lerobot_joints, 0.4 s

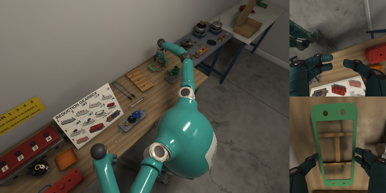R joints 99 96 -87 57 -70 82 -1, 488 -641 50, 0 1 -100, -96 28 1, 89, tips 0 -56 145, 12 50 146, -12 50 146. L joints 135 125 -82 131 -62 106 89, 297 397 198, -1 0 -100, 62 78 -1, 22, tips 0 20 129, 12 -19 130, -12 -19 130. Torso joints 385. Base. Camera 10 514 1195, 28 -52 -81, -87 -50 2
{"right_j1.pos": 99.1, "right_j2.pos": 95.7, "right_j3.pos": -87.3, "right_j4.pos": 56.7, "right_j5.pos": -69.7, "right_j6.pos": 82.1, "right_j7.pos": -1.4, "right_grip.pos": 70, "right_thumb_x.pos": 0.0, "right_thumb_y.pos": -55.5, "right_thumb_z.pos": 145.3, "right_index_x.pos": 11.5, "right_index_y.pos": 50.3, "right_index_z.pos": 146.5, "right_middle_x.pos": -11.5, "right_middle_y.pos": 50.2, "right_middle_z.pos": 146.1, "left_j1.pos": 134.9, "left_j2.pos": 125.4, "left_j3.pos": -81.8, "left_j4.pos": 130.7, "left_j5.pos": -62.4, "left_j6.pos": 105.6, "left_j7.pos": 88.7, "left_grip.pos": 17, "left_thumb_x.pos": 0.0, "left_thumb_y.pos": 20.4, "left_thumb_z.pos": 129.4, "left_index_x.pos": 11.5, "left_index_y.pos": -18.6, "left_index_z.pos": 130.4, "left_middle_x.pos": -11.5, "left_middle_y.pos": -18.6, "left_middle_z.pos": 130.5, "t1.pos": 385.2, "forward.pos": 0.0, "left.pos": 0.0, "turn_left.pos": 0.0}

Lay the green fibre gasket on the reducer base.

{"right_j1.pos": 99.1, "right_j2.pos": 95.7, "right_j3.pos": -87.3, "right_j4.pos": 56.6, "right_j5.pos": -69.7, "right_j6.pos": 82.1, "right_j7.pos": -1.4, "right_grip.pos": 58, "right_thumb_x.pos": 0.0, "right_thumb_y.pos": -51.1, "right_thumb_z.pos": 145.6, "right_index_x.pos": 11.5, "right_index_y.pos": 46.8, "right_index_z.pos": 146.6, "right_middle_x.pos": -11.5, "right_middle_y.pos": 46.1, "right_middle_z.pos": 146.3, "left_j1.pos": 134.9, "left_j2.pos": 125.4, "left_j3.pos": -81.8, "left_j4.pos": 130.7, "left_j5.pos": -62.4, "left_j6.pos": 105.6, "left_j7.pos": 88.7, "left_grip.pos": 72, "left_thumb_x.pos": 0.0, "left_thumb_y.pos": 60.6, "left_thumb_z.pos": 147.7, "left_index_x.pos": 11.5, "left_index_y.pos": -62.0, "left_index_z.pos": 148.9, "left_middle_x.pos": -11.5, "left_middle_y.pos": -62.0, "left_middle_z.pos": 148.9, "t1.pos": 385.2, "forward.pos": 0.0, "left.pos": -0.1, "turn_left.pos": 0.0}
